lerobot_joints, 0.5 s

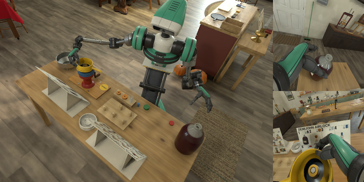R joints -24 49 64 87 94 -71 11, 355 -626 270, 46 59 -67, 81 -59 4, 0, tips 14 41 123, 23 52 124, 5 53 125, -10 43 56, -22 41 51. L joints 18 13 8 135 -14 -94 85, 498 353 341, 79 -14 -59, -17 -99 0, 96, tips 15 12 123, 21 -106 124, 4 -106 125, -13 -107 122, -28 -104 102. Torso joints 301. Base. Camera 1258 70 1182, -66 -13 -74, -29 95 9
{"right_j1.pos": -23.8, "right_j2.pos": 49.0, "right_j3.pos": 64.0, "right_j4.pos": 86.7, "right_j5.pos": 94.2, "right_j6.pos": -71.0, "right_j7.pos": 10.6, "right_grip.pos": 0, "right_thumb_x.pos": 13.9, "right_thumb_y.pos": 40.6, "right_thumb_z.pos": 123.4, "right_index_x.pos": 23.4, "right_index_y.pos": 51.8, "right_index_z.pos": 124.1, "right_middle_x.pos": 5.1, "right_middle_y.pos": 53.0, "right_middle_z.pos": 124.8, "right_ring_x.pos": -9.9, "right_ring_y.pos": 42.8, "right_ring_z.pos": 55.7, "right_little_x.pos": -21.8, "right_little_y.pos": 41.4, "right_little_z.pos": 51.3, "left_j1.pos": 18.4, "left_j2.pos": 13.2, "left_j3.pos": 8.2, "left_j4.pos": 135.1, "left_j5.pos": -13.7, "left_j6.pos": -94.4, "left_j7.pos": 85.4, "left_grip.pos": 100, "left_thumb_x.pos": 15.1, "left_thumb_y.pos": 12.0, "left_thumb_z.pos": 123.1, "left_index_x.pos": 21.1, "left_index_y.pos": -105.7, "left_index_z.pos": 124.2, "left_middle_x.pos": 4.0, "left_middle_y.pos": -106.2, "left_middle_z.pos": 125.3, "left_ring_x.pos": -12.5, "left_ring_y.pos": -106.9, "left_ring_z.pos": 121.5, "left_little_x.pos": -28.1, "left_little_y.pos": -104.4, "left_little_z.pos": 102.2, "t1.pos": 300.9, "forward.pos": 0.0, "left.pos": 0.0, "turn_left.pos": 0.0}

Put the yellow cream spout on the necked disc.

{"right_j1.pos": -23.1, "right_j2.pos": 52.2, "right_j3.pos": 61.8, "right_j4.pos": 82.4, "right_j5.pos": 95.9, "right_j6.pos": -73.8, "right_j7.pos": 10.7, "right_grip.pos": 0, "right_thumb_x.pos": 18.1, "right_thumb_y.pos": 69.4, "right_thumb_z.pos": 109.5, "right_index_x.pos": 20.7, "right_index_y.pos": 40.2, "right_index_z.pos": 118.2, "right_middle_x.pos": 5.0, "right_middle_y.pos": 38.0, "right_middle_z.pos": 116.0, "right_ring_x.pos": -10.0, "right_ring_y.pos": 43.0, "right_ring_z.pos": 55.3, "right_little_x.pos": -21.1, "right_little_y.pos": 40.6, "right_little_z.pos": 52.1, "left_j1.pos": 18.4, "left_j2.pos": 13.2, "left_j3.pos": 8.2, "left_j4.pos": 135.2, "left_j5.pos": -13.6, "left_j6.pos": -94.3, "left_j7.pos": 85.4, "left_grip.pos": 100, "left_thumb_x.pos": 15.0, "left_thumb_y.pos": 11.9, "left_thumb_z.pos": 123.1, "left_index_x.pos": 21.1, "left_index_y.pos": -105.6, "left_index_z.pos": 124.2, "left_middle_x.pos": 4.0, "left_middle_y.pos": -106.2, "left_middle_z.pos": 125.3, "left_ring_x.pos": -12.6, "left_ring_y.pos": -106.9, "left_ring_z.pos": 121.5, "left_little_x.pos": -28.1, "left_little_y.pos": -104.4, "left_little_z.pos": 102.2, "t1.pos": 300.9, "forward.pos": 0.1, "left.pos": 0.2, "turn_left.pos": 0.0}
